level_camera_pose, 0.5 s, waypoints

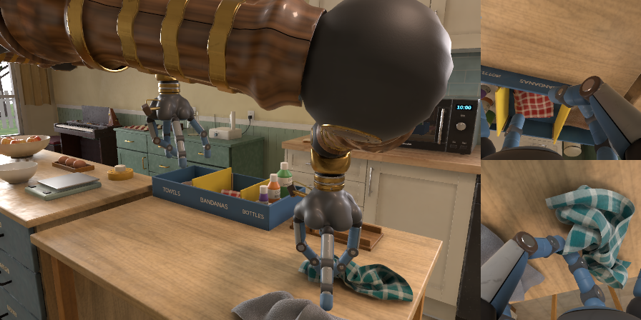R 177 390 665, 0 100 0, 98 0 -21, 0, tips 0 -5 176, 146 0 158, 0 14 178, -146 0 158. L -199 217 996, 0 100 0, -92 0 -39, 75, tips 0 -10 164, 125 0 171, 0 -105 179, -52 0 179. Base. Camera 437, 0 23 97, 100 0 0
R544597416500600500598500479000t500500500i500500500m500500500r500500500 L450554499500600500408500461075t500500500i500500500m500500500r500500500 B500500500

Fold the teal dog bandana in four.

R544591414500600500598500482000t500506496m500487493 Lt500499500i499500501r499500500
